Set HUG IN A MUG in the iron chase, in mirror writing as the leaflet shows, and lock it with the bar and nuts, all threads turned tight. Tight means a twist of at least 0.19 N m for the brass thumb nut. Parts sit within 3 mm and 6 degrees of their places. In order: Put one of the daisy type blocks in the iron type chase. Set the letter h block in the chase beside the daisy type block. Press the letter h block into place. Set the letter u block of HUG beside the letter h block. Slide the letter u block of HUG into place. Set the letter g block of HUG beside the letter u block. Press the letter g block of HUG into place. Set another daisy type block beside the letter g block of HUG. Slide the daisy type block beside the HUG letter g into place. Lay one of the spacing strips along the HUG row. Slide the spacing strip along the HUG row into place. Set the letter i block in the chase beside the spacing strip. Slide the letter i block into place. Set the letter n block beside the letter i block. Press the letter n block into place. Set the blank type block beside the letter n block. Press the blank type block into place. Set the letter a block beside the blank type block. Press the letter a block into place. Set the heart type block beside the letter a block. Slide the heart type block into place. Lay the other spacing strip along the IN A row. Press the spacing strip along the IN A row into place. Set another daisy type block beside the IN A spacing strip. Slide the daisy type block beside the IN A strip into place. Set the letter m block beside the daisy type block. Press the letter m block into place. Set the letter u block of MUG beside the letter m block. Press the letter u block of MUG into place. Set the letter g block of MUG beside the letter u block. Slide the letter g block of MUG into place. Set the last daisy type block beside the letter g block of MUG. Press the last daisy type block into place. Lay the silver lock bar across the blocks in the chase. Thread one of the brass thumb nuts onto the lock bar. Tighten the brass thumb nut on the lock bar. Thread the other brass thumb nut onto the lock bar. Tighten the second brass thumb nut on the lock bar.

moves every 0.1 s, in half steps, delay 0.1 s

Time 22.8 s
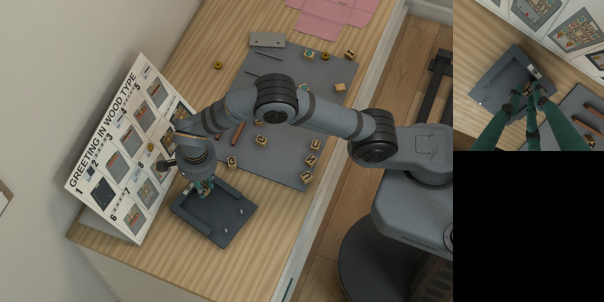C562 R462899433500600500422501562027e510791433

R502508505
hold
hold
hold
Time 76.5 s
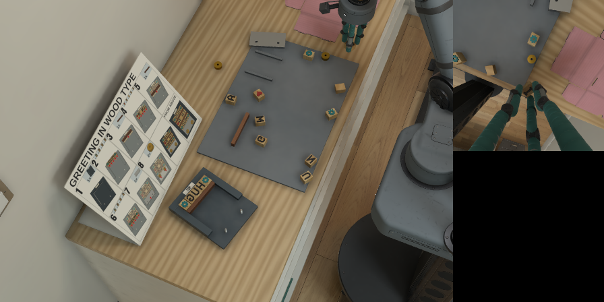C562 R568887540500600500431500572027e595778502

R425496413
R418500405500496500500
R417500402
R417500402497496501500
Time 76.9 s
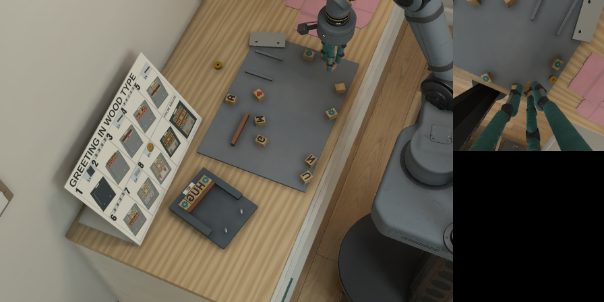C562 R552886521500600501429499570027e587774492

R417500402497496501500e455502461
R417500402498496499500
R419500403499496502500
R417500404499496502500
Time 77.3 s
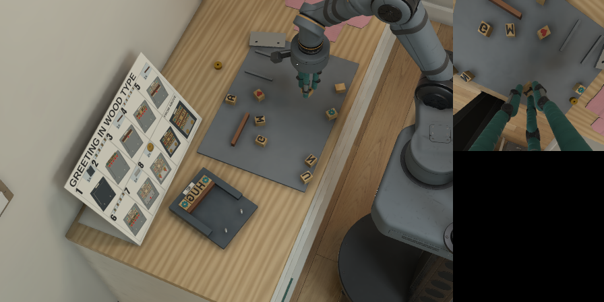C562 R533886499501600501427500568027e576774483

R416500404
R417500402497496501500
R417500402
R419500403500496500500
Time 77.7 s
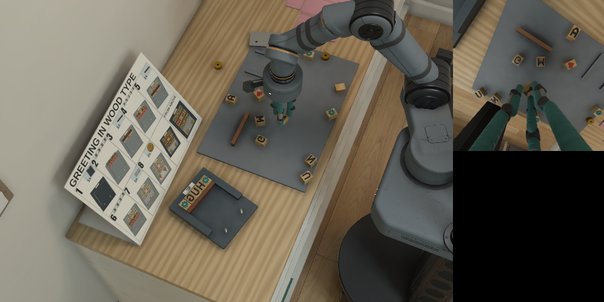C562 R515886478500600500425500566027e562775473

R418502405500496500500
R417504404499496502500
R417508404499496502500e437530448
R417514404499496502500e433542446
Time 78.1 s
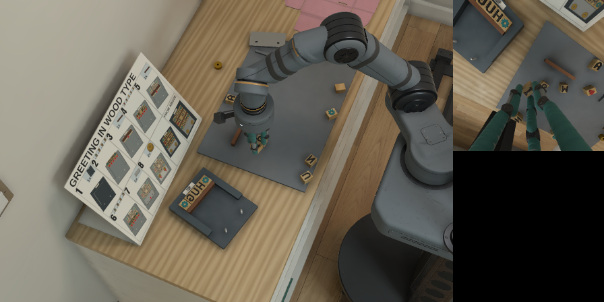C562 R496886457501600500423500564027e547779462

R418520405499496502500e431540442
R427524414e436538445
R437524425501498503500
R456516451500498504500
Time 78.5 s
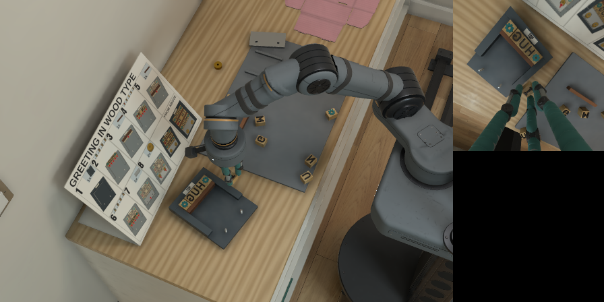C562 R479891437502600500422501563027e531789449

R472510470498498504500
R488504489
hold
hold
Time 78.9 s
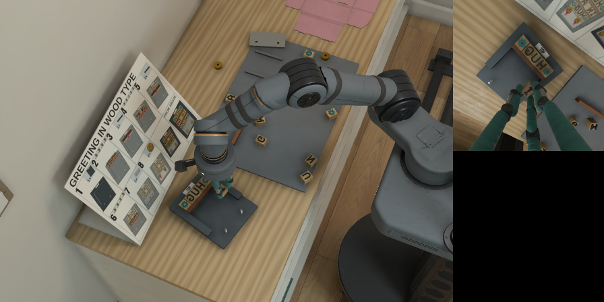C562 R474893431500600500421500562027e525793444

hold
R500500500
hold
R500506500
R500514500500502500500
R499524502500504500500
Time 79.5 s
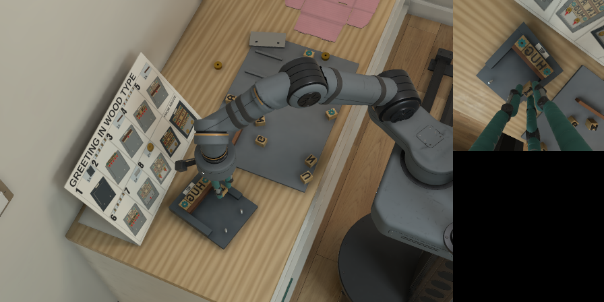C562 R474893431500600500421500562027e525793444

R499530502
R500528500
R502518501
R503510504
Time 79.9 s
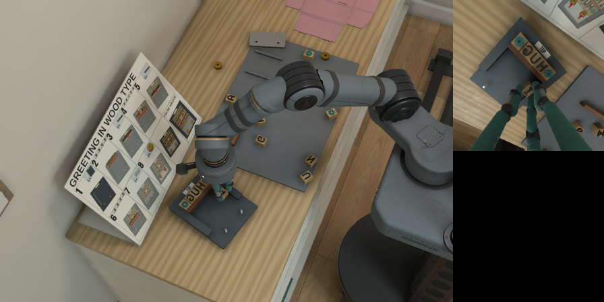C562 R474899431500600500422500563027e523796444

R503506504
hold
hold
hold
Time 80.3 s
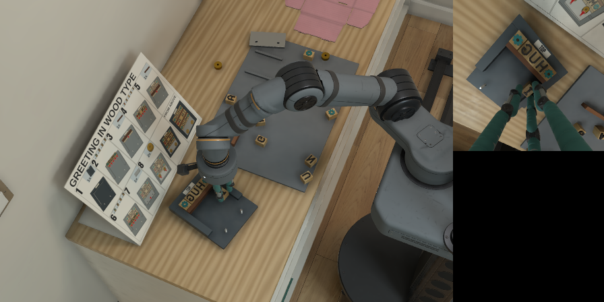C562 R474901432500600500422500563027e523797444

R499500502500500500510
R499500502500500500505
R500500500
hold
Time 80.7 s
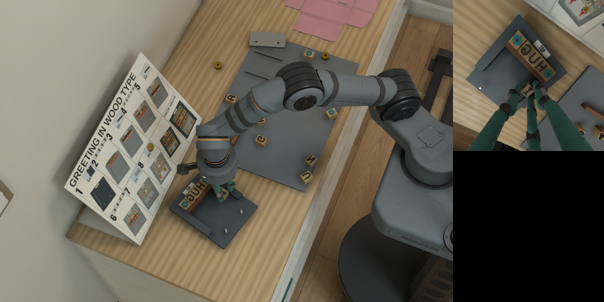C562 R474901432500600500422500563032e523797444

R500494500500498500500
R500484500500496500500
R507480495
R518484487499498497500
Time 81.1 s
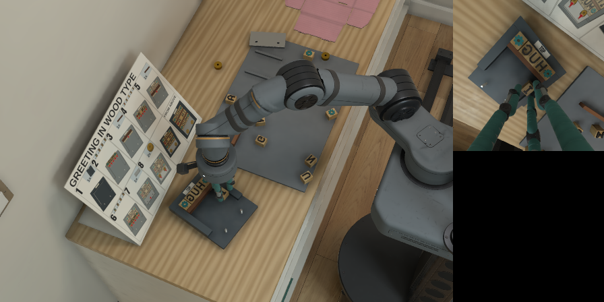C562 R474898432500600500421500562032e524796444

R529490474496500494500
R536498464495500493500
R535506466495500493500
R525514477
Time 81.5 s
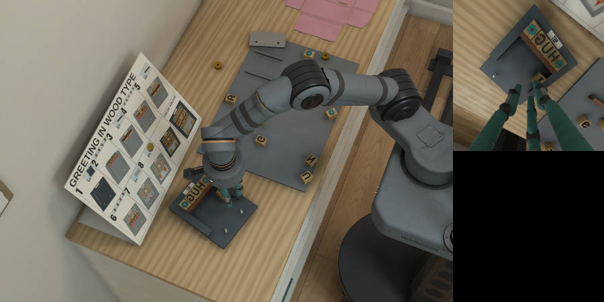C562 R481897425504600497421505561032e526793443

R513518491
R503514499498500499500
R492508507
R485504512
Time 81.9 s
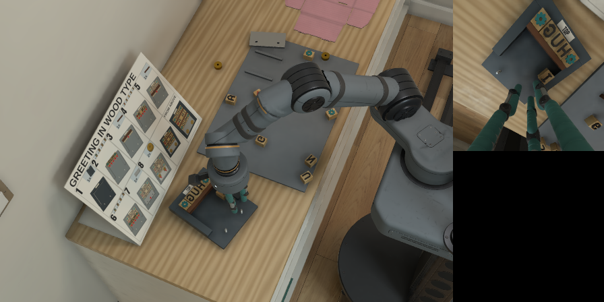C562 R483900424505600496421506561032e526794441

R481502515
R480500517
R484500514
R490500506
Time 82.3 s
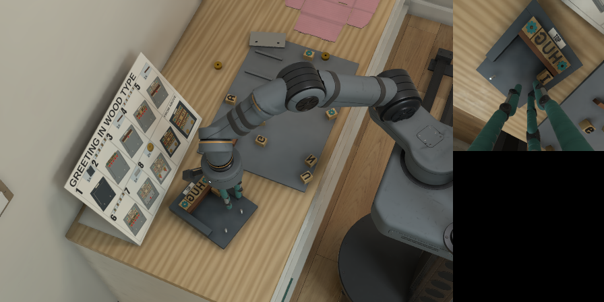C562 R479900427505600496421507561032e524796443

R497500501
R504500496
R507500495
hold
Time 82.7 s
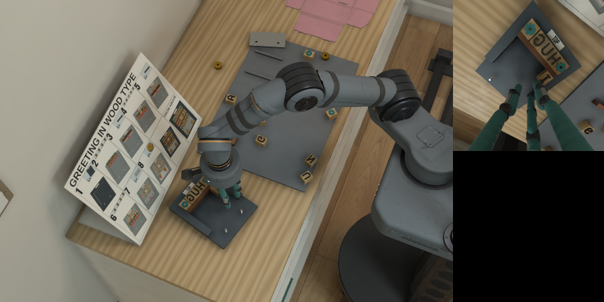C562 R479900427505600496421507561032e523796443

hold
hold
R500478500
R502454501
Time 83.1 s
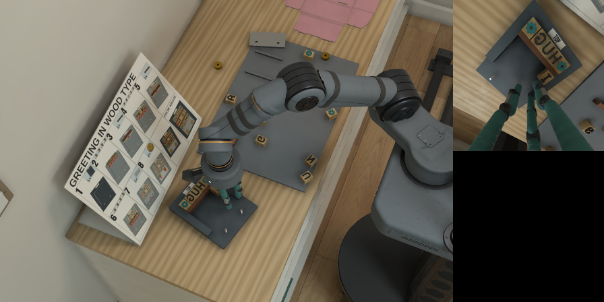C562 R479900427505600496421507561032e524796443

R509442505500494500500
R521442511500484500512
R543456522499468502500
R567476532499450502500
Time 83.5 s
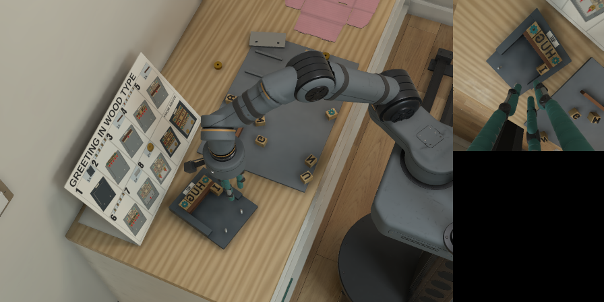C562 R483888428505600496416506554036e529789445

R586490543500436504500
R598498550500428504500
R603504553499424502500e584472538
R603508553499422502500e581474534
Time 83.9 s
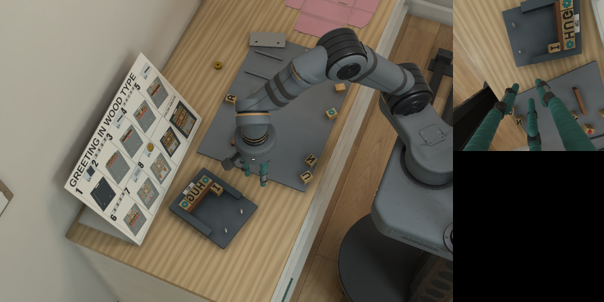C562 R502886438502600498400502507044e545779451

R605516553501422503500
R603522550502424501500
R594524545502432501500
R578522540502442501500
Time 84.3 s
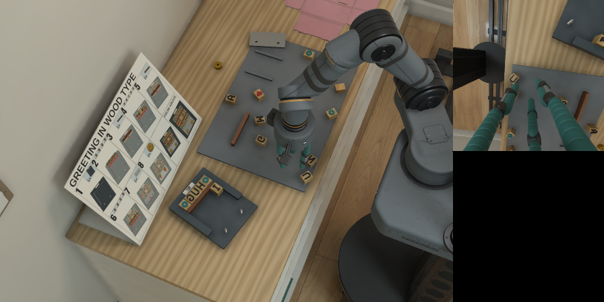C562 R525890449500600499413500450044e562773458

R555518528501458498500
R534512517501476498500
R514504507501488498500
R504500502
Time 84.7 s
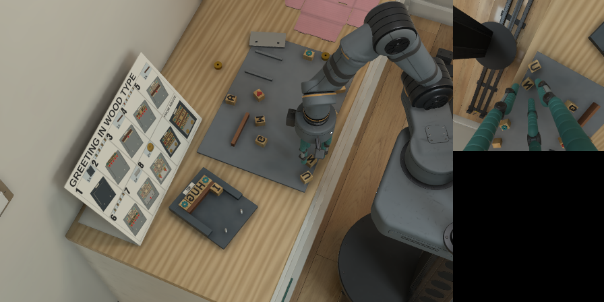C562 R536893454499600500431500428044e570771461

hold
hold
R500512500500502500500
R498526499
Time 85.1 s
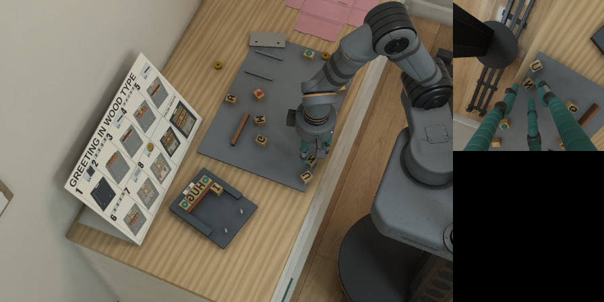C562 R536893454500600500431500428044e570771461

R498534499
R498534499500500500492
R500526500
R500514500
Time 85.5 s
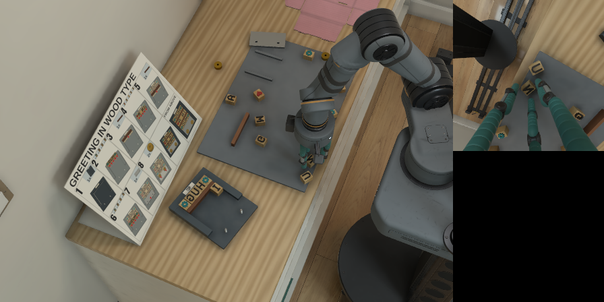C562 R536901454500600500431500428043e564775460

R502506501
hold
R500500500
R498500499500500500485
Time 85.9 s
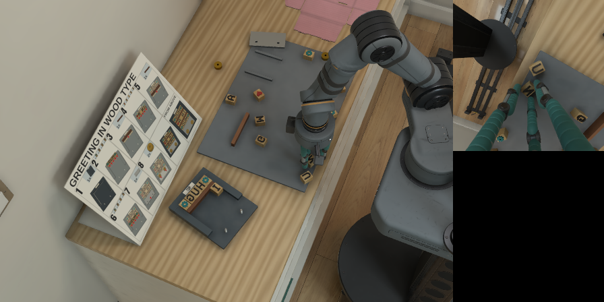C562 R536902454500600500431500428036e563776459

hold
R500500500
hold
hold
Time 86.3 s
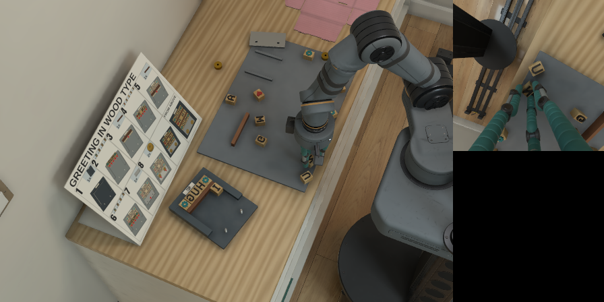C562 R536902454500600500431500428027e563776459

hold
R500478500
R500454500
R493438496500506500500
R482434491500512500500
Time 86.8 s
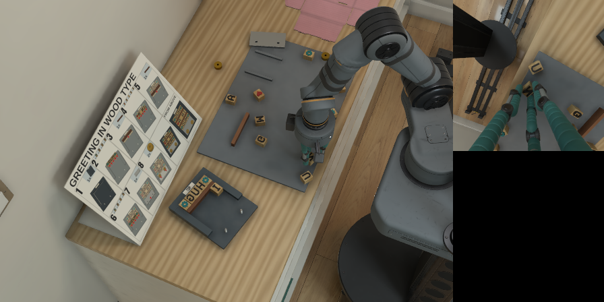C562 R536897454500600500431500428027e567773460

R456450480501528498500
R428472470501546498500
R400490458501562498500
R382498449500574500500
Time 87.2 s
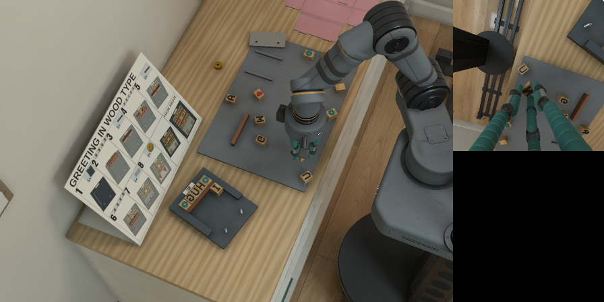C562 R527886451500600500417500444027e567771460

R377504446499578502500
R375508446501578503500e411548464
R375516446501580503500
R377522446500580504500
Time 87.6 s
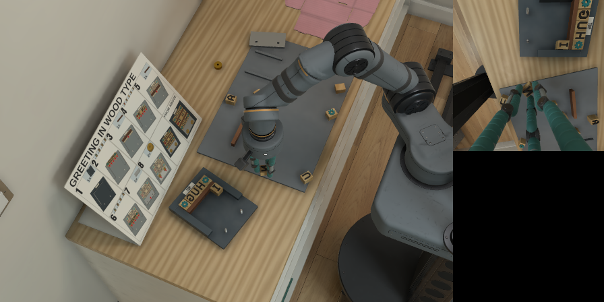C562 R500886439502600500400502499027e546779452

R388526452502572505500
R405524458501560503500
R432516470500542504500
R457510483500526504500
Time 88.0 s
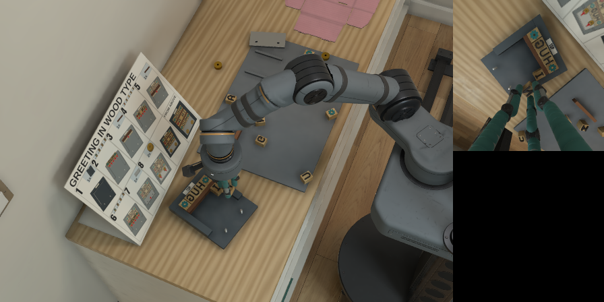C562 R476891429502600500414501551027e526792443

R481504493501512503500
R494502499499504502500
hold
R502500501
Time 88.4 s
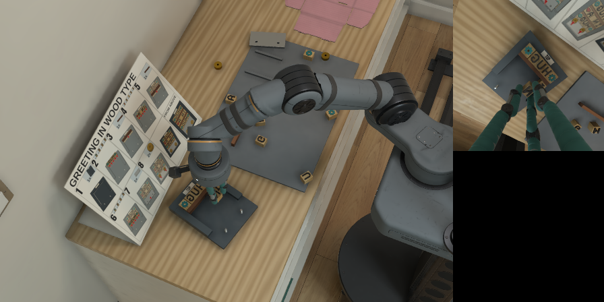C562 R470893427500600500421500562027e522795441

R500502500
R500510500500502500500
R500522500500504500500
R500528500
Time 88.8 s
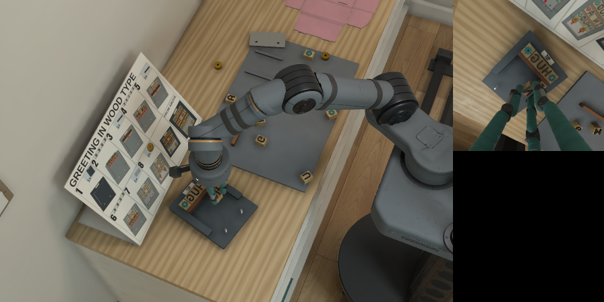C562 R470894427500600500422500562027e522795441

R500530500
R501524503
R501514503
R501506503
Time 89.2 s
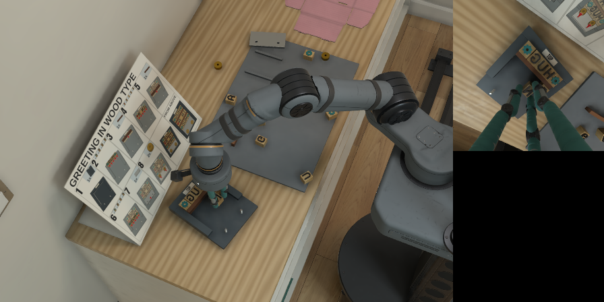C562 R470900427500600500422500563027e521798441

R501504503
hold
hold
hold
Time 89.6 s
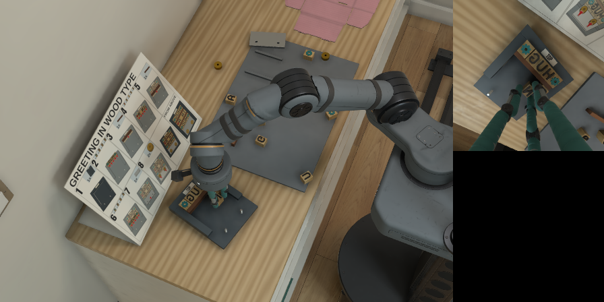C562 R470901427500600500422500563027e520799441

R500500500500500500510
R500500500500500500505
hold
hold
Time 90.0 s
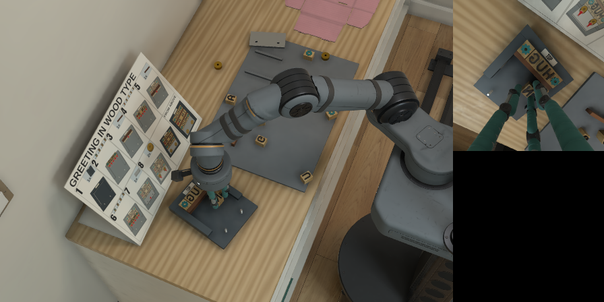C562 R470901427500600500422500563032e520799441

R500494500
R500482500500496500500
R507478495
R518484487
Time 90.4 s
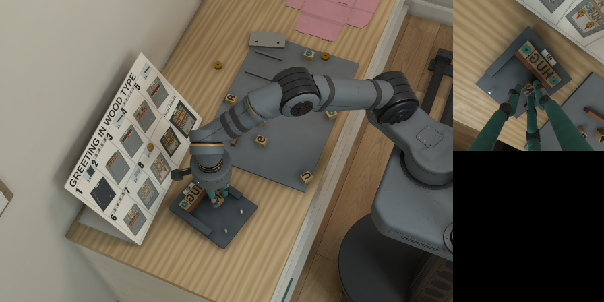C562 R471898427500600500421500562032e521798441

R530492477
R538498465
R536506464
R526516475
